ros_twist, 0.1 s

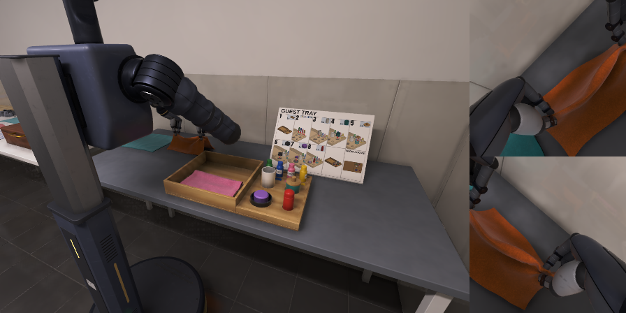R 569 31 91, -1 7 -100, 98 21 0, 0, tips 16 37 124, 16 56 124, 7 45 63, -10 42 56, -22 42 51. L 568 215 87, -13 -7 -99, -97 21 11, 0, tips 15 -39 126, 16 -54 126, 6 -45 63, -10 -43 56, -22 -42 51. Base. Camera -378 -688 534, 79 43 -43, 47 -88 -2

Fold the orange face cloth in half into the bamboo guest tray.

right_twist: {linear: {x: -0.013, y: -0.005, z: 0.074}, angular: {x: 0.00, y: 0.00, z: 0.00}}
right_gripper: {position: 0.000}
right_thumb: {thumb_x: 0.000, thumb_y: 0.000, thumb_z: 0.000}
right_index: {index_x: 0.000, index_y: 0.000, index_z: 0.000}
right_middle: {middle_x: 0.000, middle_y: 0.000, middle_z: 0.000}
right_ring: {ring_x: 0.000, ring_y: 0.000, ring_z: 0.000}
right_little: {little_x: 0.000, little_y: 0.000, little_z: 0.000}
left_twist: {linear: {x: -0.003, y: 0.000, z: 0.053}, angular: {x: 0.02, y: -0.26, z: 0.06}}
left_gripper: {position: 0.000}
left_thumb: {thumb_x: 0.000, thumb_y: 0.000, thumb_z: 0.000}
left_index: {index_x: 0.000, index_y: 0.000, index_z: 0.000}
left_middle: {middle_x: 0.000, middle_y: 0.000, middle_z: 0.000}
left_ring: {ring_x: 0.000, ring_y: 0.000, ring_z: 0.000}
left_little: {little_x: 0.000, little_y: 0.000, little_z: 0.000}
cmd_vel: {linear: {x: 0.000, y: 0.000}, angular: {z: 0.00}}
